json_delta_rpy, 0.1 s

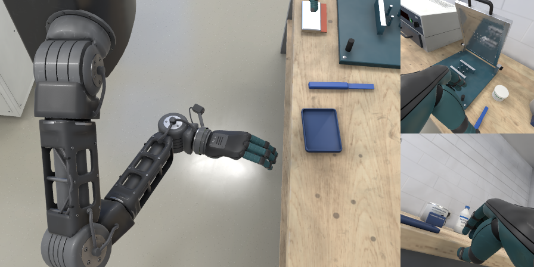R 422 -217 916, 84 -7 -53, 50 -29 82, 25, tips 15 27 124, 21 67 126, 4 67 125, -12 68 122. L 516 57 1156, 42 -49 -76, -56 -80 21, 96, tips 15 12 123, 21 -106 124, 4 -106 125, -13 -107 122. Camera 346 -760 1881, -7 52 -85, 99 12 -1

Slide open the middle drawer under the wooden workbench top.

{"right": {"position": {"x": -10.1, "y": 10.3, "z": -14.8}, "rotation": {"roll": -3.5, "pitch": -1.9, "yaw": 3.0}}}
